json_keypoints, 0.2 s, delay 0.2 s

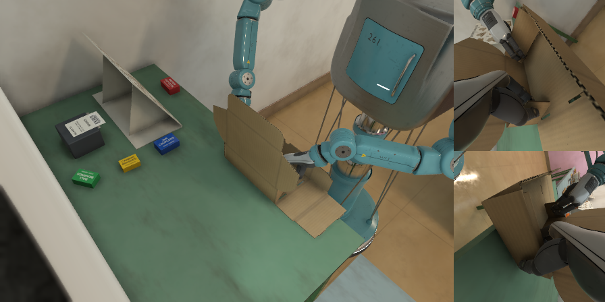R 523 -156 35, 54 -5 -84, -10 99 -12, 31, tips 15 37 125, 21 86 125, 4 80 125. L 483 65 40, 41 18 -89, -41 91 -1, 0, tips 15 -39 124, 20 -50 125, 4 -52 125. Base. Camera 961 472 849, -37 -56 -74, -85 53 2
{"right": {"points": [458.6, -150.5, 136.1, 525.7, -181.5, 38.2, 520.5, -131.2, 31.9], "thumb": [15.2, 37.0, 124.6], "index": [20.9, 85.7, 125.4], "middle": [3.7, 80.3, 125.1]}, "left": {"points": [433.3, 44.2, 147.2, 478.8, 74.5, 40.0, 487.1, 56.3, 40.2], "thumb": [15.0, -38.9, 123.5], "index": [20.1, -50.2, 124.9], "middle": [4.5, -52.3, 125.0]}, "base": [0.0, 0.0, 0.000]}

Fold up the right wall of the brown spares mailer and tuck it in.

{"right": {"points": [458.8, -150.4, 135.9, 524.3, -166.2, 36.0, 522.2, -146.4, 33.6], "thumb": [17.9, 62.8, 112.3], "index": [21.0, 65.4, 123.9], "middle": [4.4, 70.1, 123.4]}, "left": {"points": [433.1, 44.3, 144.7, 478.0, 74.8, 37.2, 486.2, 56.6, 37.4], "thumb": [19.9, -65.7, 110.7], "index": [19.2, -27.0, 112.0], "middle": [4.0, -48.4, 122.9]}}
